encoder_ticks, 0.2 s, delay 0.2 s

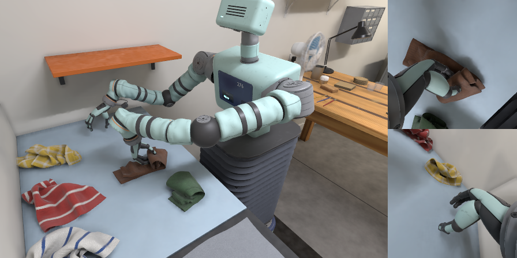R joints 26 38 8 104 60 -89 35, 564 -380 841, 14 0 -99, 99 0 14, 53, tips 12 7 104, 18 72 105, 3 72 105. L joints 92 10 -75 55 134 -114 91, 446 -73 837, -81 13 -57, -57 10 82, 14, tips 13 -27 104, 18 -53 105, 3 -54 105. Torso joints 190. Base. Camera 727 594 1414, -49 -69 -53, -83 56 3
2340,2485,2144,3228,2727,1032,2449,53,12,7,104,18,72,105,3,72,105,3098,2160,1190,2669,3570,750,3079,14,13,-27,104,18,-53,105,3,-54,105,190,0,0,2048

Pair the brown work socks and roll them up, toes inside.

2340,2485,2144,3228,2727,1032,2449,53,12,6,104,18,72,105,3,72,105,3112,2131,1198,2591,3578,730,3043,27,13,-20,104,18,-59,105,3,-59,105,190,0,0,2048
